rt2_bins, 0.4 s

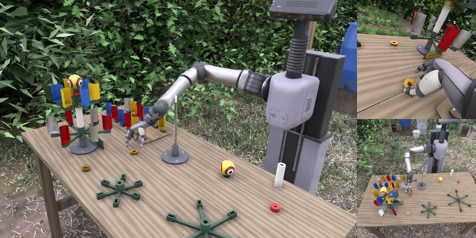R 580 -412 44, 40 31 -86, 61 -79 0, 29, tips 13 11 105, 13 68 105, 5 37 63, -9 34 56. Base. Camera 1199 574 686, -61 -68 -41, -75 66 2

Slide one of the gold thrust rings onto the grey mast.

0 129 128 110 126 129 130 186 128 132 128 128 124 128 128 128 128 128 128 128 128 128 128
